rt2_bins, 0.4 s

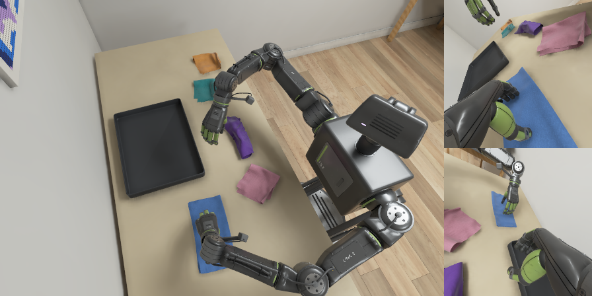R 431 -292 949, -1 1 -100, 71 71 0, 41, tips 15 19 124, 21 75 125, 4 75 125, -12 76 122, -28 78 109. L 559 9 801, -1 -2 -100, 12 99 -2, 75, tips 15 -2 124, 21 -92 125, 4 -92 125, -12 -93 122, -27 -90 109. Base. Camera 618 275 1835, -18 -49 -85, -94 33 0

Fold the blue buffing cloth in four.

0 128 128 128 128 128 128 145 128 128 128 128 128 128 128 128 128 128 128 128 128 128 128 129 128 121 128 127 126 55 128 128 128 128 128 128 128 128 128 128 128 128 128 128 128 128 128 128
